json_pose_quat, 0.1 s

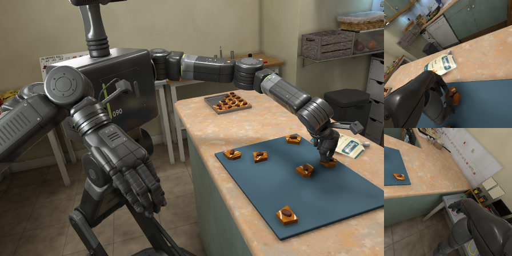R 402 -268 1132, 0 0 -100, 100 0 0, 96, tips 15 -12 123, 21 106 124, 4 106 125, -13 107 122, -28 104 102. L 600 323 936, 0 0 -100, -7 -100 0, 3, tips 18 -33 106, 19 -57 108, 6 -43 73, -10 -40 65, -22 -39 59. Base. Camera 781 -538 1458, -58 69 -42, 79 60 -10
{"right": {"position": [0.402, -0.268, 1.132], "rotation": [0.001, -0.707, -0.707, 0.000], "gripper": 0.096, "thumb": [0.015, -0.012, 0.123], "index": [0.021, 0.106, 0.124], "middle": [0.004, 0.106, 0.125], "ring": [-0.013, 0.107, 0.122], "little": [-0.028, 0.104, 0.102]}, "left": {"position": [0.600, 0.323, 0.936], "rotation": [0.002, -0.999, 0.037, 0.001], "gripper": 0.003, "thumb": [0.018, -0.033, 0.106], "index": [0.019, -0.057, 0.108], "middle": [0.006, -0.043, 0.073], "ring": [-0.010, -0.040, 0.065], "little": [-0.022, -0.039, 0.059]}, "base": [0.000, 0.000, 0.000]}

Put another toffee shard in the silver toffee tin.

{"left": {"position": [0.583, 0.334, 0.957], "rotation": [0.000, -1.000, 0.019, -0.002], "gripper": 0.000, "thumb": [0.019, -0.039, 0.103], "index": [0.020, -0.050, 0.103], "middle": [0.006, -0.043, 0.070], "ring": [-0.010, -0.040, 0.063], "little": [-0.021, -0.040, 0.056]}}
